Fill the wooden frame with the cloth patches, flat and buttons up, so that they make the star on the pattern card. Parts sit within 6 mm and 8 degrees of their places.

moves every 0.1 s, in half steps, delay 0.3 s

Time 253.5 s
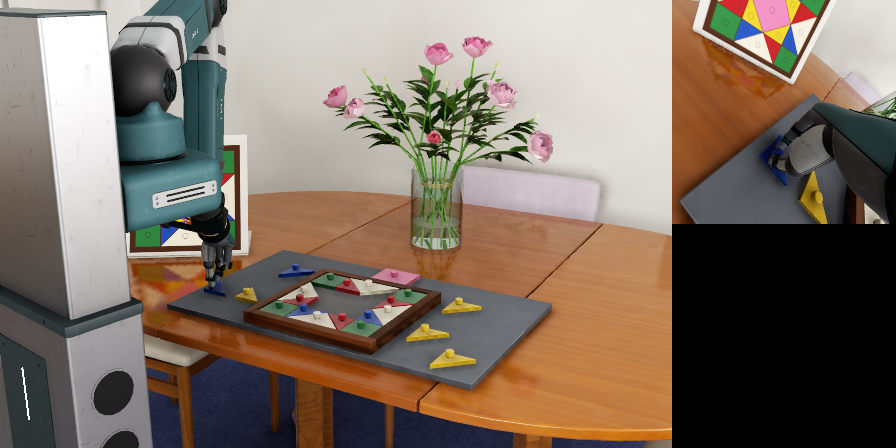C516 R437641650487599503532501595003t515533624i516558626m506544569e439501628

R569462485471582540500m500500501
R573474484471588538500i501496499
R572482482469590537500m500500501
R572486480468592533500m500500501
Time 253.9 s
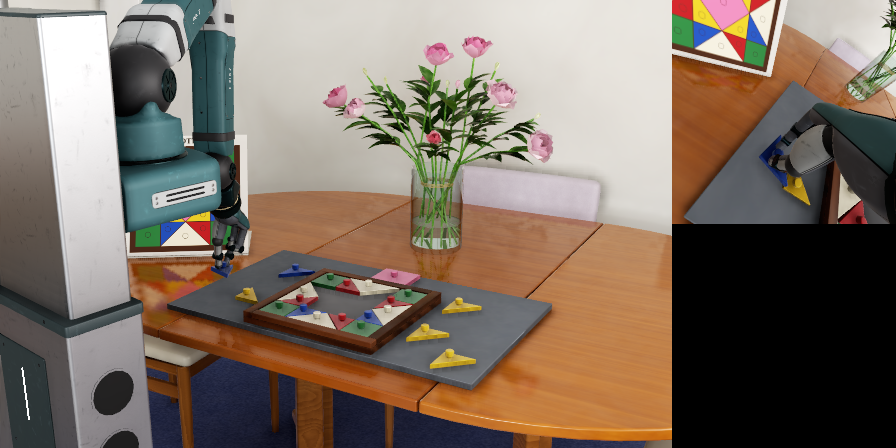C516 R443631649471596499557519580003t515533625i516558626m506544567e444489622

R574488480468592529500
R572492478467592525500
R572496478465594523500
R568500481462594519500
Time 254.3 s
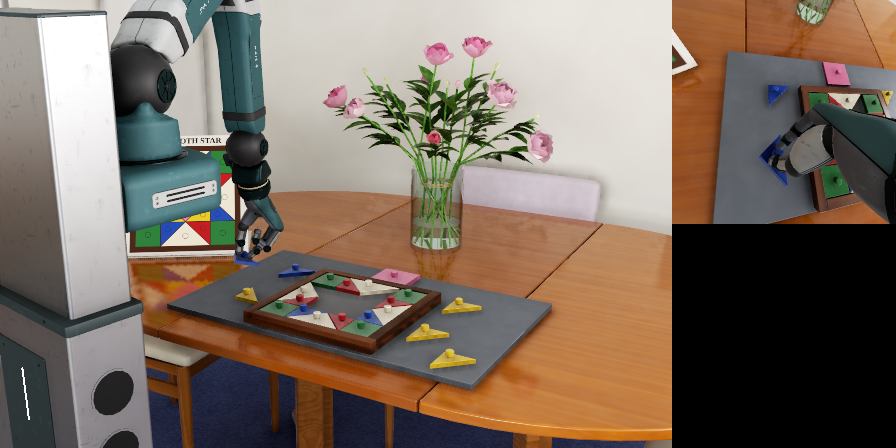C516 R458625645446584508584552517003t515533625i516559626m506544569e456482613

R566504481460592516500
R564510483457592512500
R563514485454590506500
R561520488450588503500
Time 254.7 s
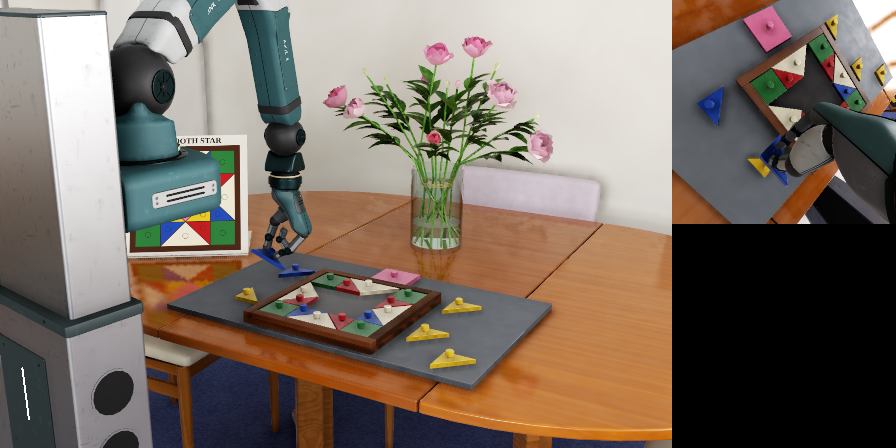C516 R472623641445580525563559451003t515533625i516559626m506544569e465484610

R561524488445586499500
R559532488445580497500
R557538490445572493500
R544544494455554494500
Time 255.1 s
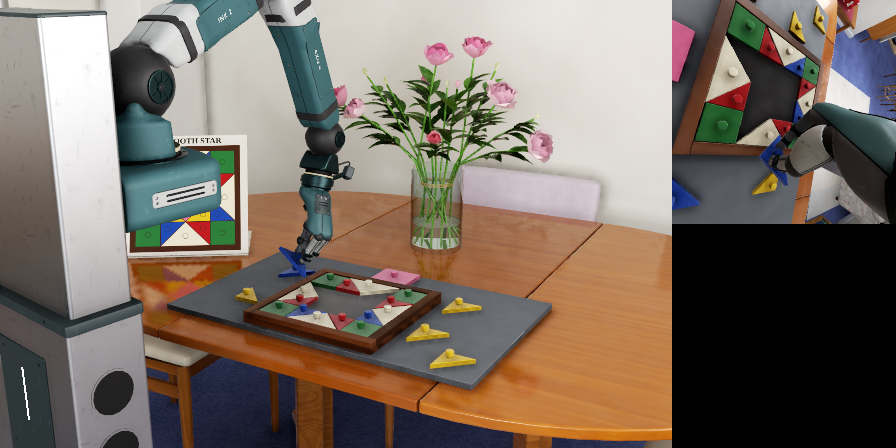C516 R486626638460587528513536408003t515533625i516559626m506544569e474497612

R526552497473530496500
R508548499490512497500
R494530501498500498500
R490514503502496500500
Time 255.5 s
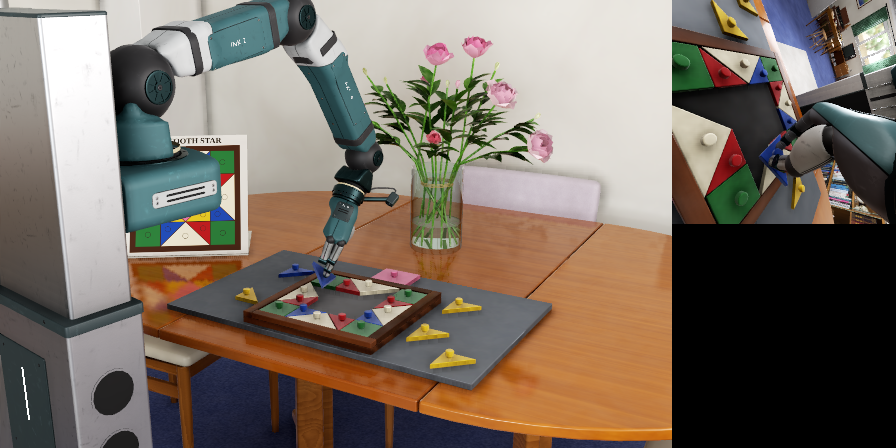C516 R497634635472595512470503405003t515533625i516559626m506544569e481517614

R490510503502494502500t502503499m500500501
R494510503
R496510501
R500508500i500497499
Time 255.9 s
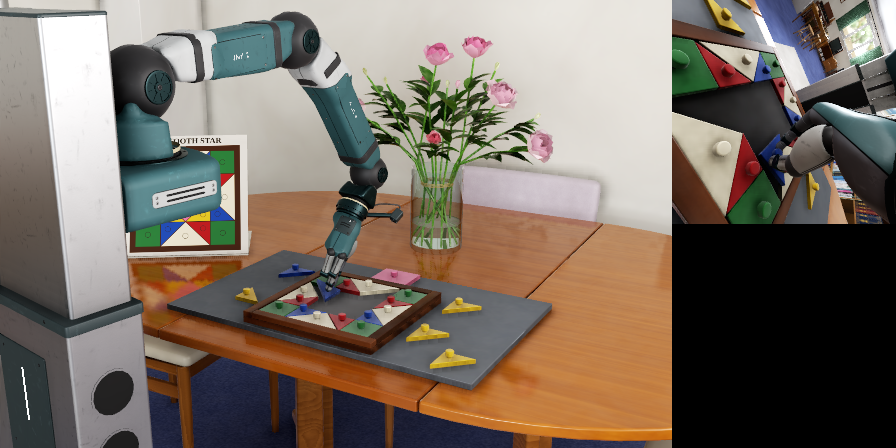C516 R497639635473596510469501405003t515533625i516559626m506544569e481520615

hold
hold
hold
R498504502499502496500
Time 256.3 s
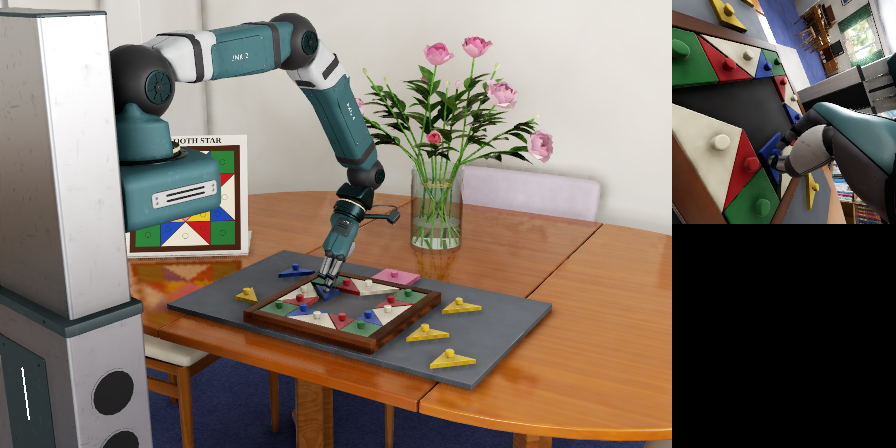C516 R496640635472596510470501405004t516532624i516558626m506544570e480521615

R493502507497504494500
R490502514497504492500
R488502518
R490502515499500496500
R493502511499500496500t500503499i501498499
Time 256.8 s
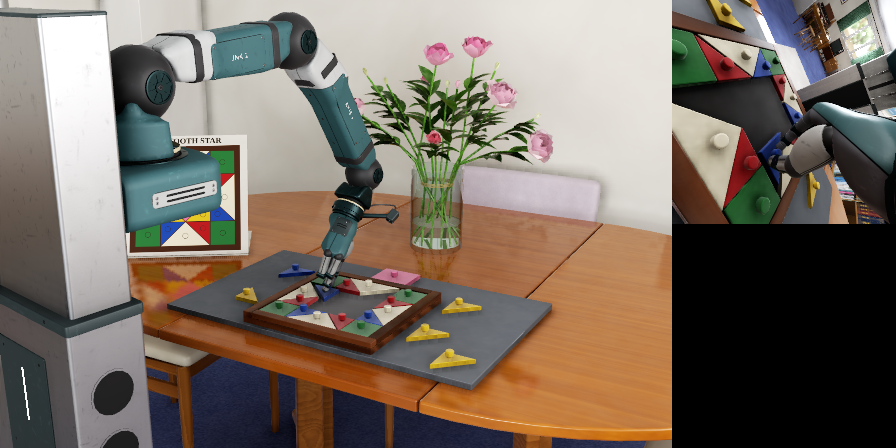C516 R495640636475596509468500405004t516532624i516558626m506544570e479521616

R497502506t500501500i500499500
Rt500499500i500501500
Rt500497500i499503500
Rt500494500i499505500
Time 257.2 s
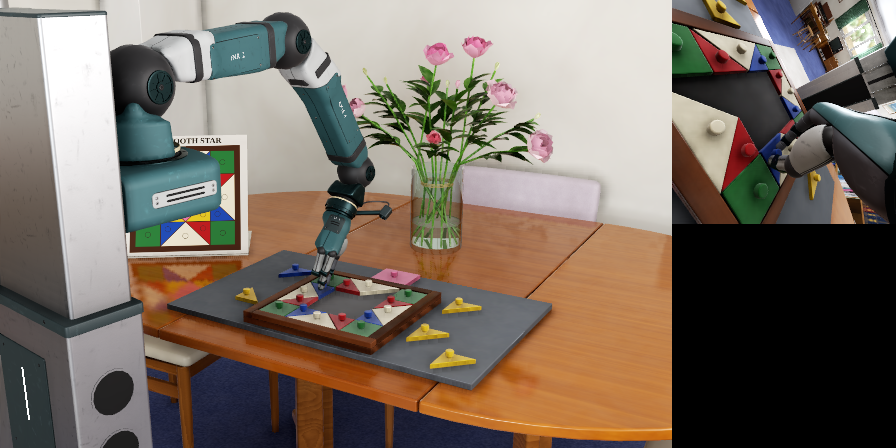C516 R493640639478597508468501405004t516532624i516558626m506544570e477520618

Ri499508499m500500502
R500502500t499499500i499508499
Ri499504500m500500502
Ri500500501m500500502
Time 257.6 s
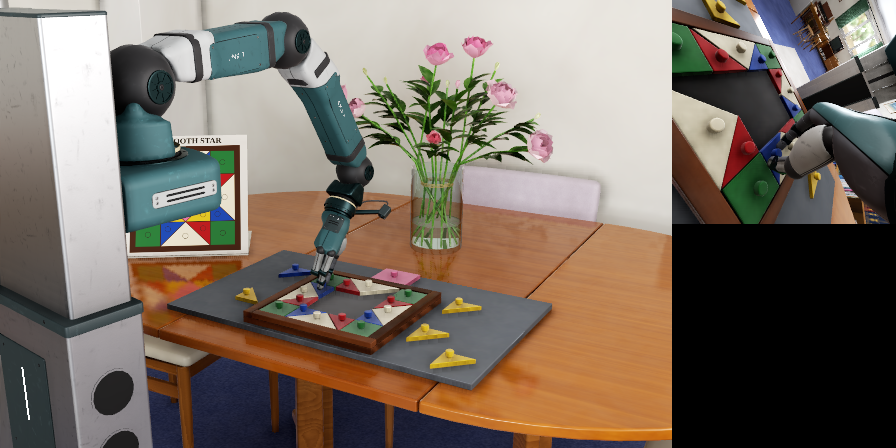C516 R493640640478597508468501405009t516528624i515562626m506544570e477521618

Ri500498500
hold
Rm500500501
hold
